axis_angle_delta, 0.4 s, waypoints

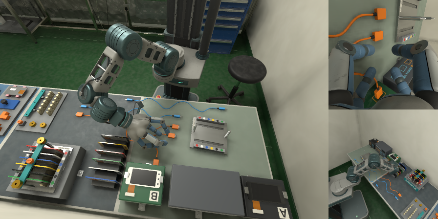R 578 116 56, -13 76 -64, 63 56 55, 52, tips 0 -36 158, 36 0 158, 0 36 157, -36 0 157. Base. Camera 822 217 689, -51 -18 -84, -34 94 0

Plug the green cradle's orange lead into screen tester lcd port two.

position: -4.4 3.2 -1.9; rotation: -0.08 0.21 -0.97 1.4; gripper: 5.3; thumb: 0.0 0.0 0.0; index: 0.0 0.0 0.0; middle: 0.0 0.1 0.0; ring: 0.0 0.0 0.0
